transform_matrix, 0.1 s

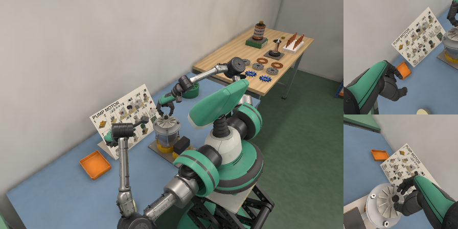R 430 -4 270, -1 1 -100, 86 50 0, 29, tips 15 25 124, 24 68 125, 6 69 125, -10 40 63, -21 39 57. L 382 329 331, -1 0 -100, -99 17 1, 14, tips 15 -27 124, 15 -68 126, 6 -44 74, -10 -40 66, -21 -40 59. Base. Camera -197 633 1056, 51 -55 -66, -75 -66 -3
right matrix: -0.502 0.865 -0.010 0.430 0.865 0.502 0.014 -0.004 0.017 -0.001 -1.000 0.270; gripper: 0.029; thumb: 0.015 0.025 0.124; index: 0.024 0.068 0.125; middle: 0.006 0.069 0.125; ring: -0.010 0.040 0.063; little: -0.021 0.039 0.057
left matrix: -0.172 -0.985 -0.008 0.382 -0.985 0.172 -0.003 0.329 0.004 0.008 -1.000 0.331; gripper: 0.014; thumb: 0.015 -0.027 0.124; index: 0.015 -0.068 0.126; middle: 0.006 -0.044 0.074; ring: -0.010 -0.040 0.066; little: -0.021 -0.040 0.059
base: 0.000 0.000 0.000

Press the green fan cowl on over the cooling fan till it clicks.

right matrix: -0.502 0.865 -0.010 0.430 0.864 0.502 0.014 -0.004 0.017 -0.001 -1.000 0.270; index: 0.024 0.069 0.125; ring: -0.010 0.041 0.065; little: -0.021 0.039 0.059
left thumb: 0.015 -0.026 0.124; index: 0.015 -0.067 0.126
